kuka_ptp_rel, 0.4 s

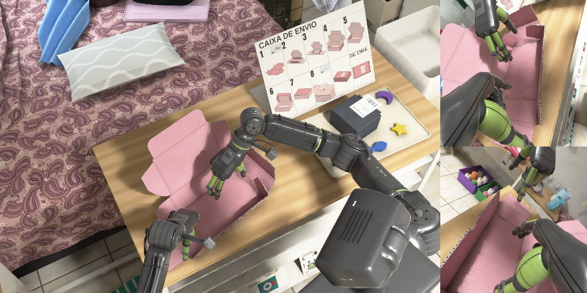R joints 69 21 -54 79 88 -84 -41, 516 -29 100, 0 0 -100, 0 100 0, 94, tips 15 -7 124, 23 100 125, 6 103 125, -10 40 66, -22 39 60. L joints 61 52 -49 116 80 -79 2, 444 162 115, -3 3 -100, -60 80 4, 72, tips 15 13 123, 15 -105 124, 6 -44 74, -10 -40 66, -22 -39 59. Torso joints 334. Base. Camera -99 410 1347, 48 -33 -81, -62 -78 -5

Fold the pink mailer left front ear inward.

R: PTP_REL {A1 -2.72, A2 -1.36, A3 -0.53, A4 -0.54, A5 -1.38, A6 3.16, A7 -0.94}
R: GRIP(74.9)
R: SET_thumb({thumb_x 0.1, thumb_y 7.1, thumb_z 0.1})
R: SET_index({index_x -0.1, index_y -4.3, index_z 0.1})
R: SET_middle({middle_x -0.1, middle_y -5.5, middle_z 0.0})
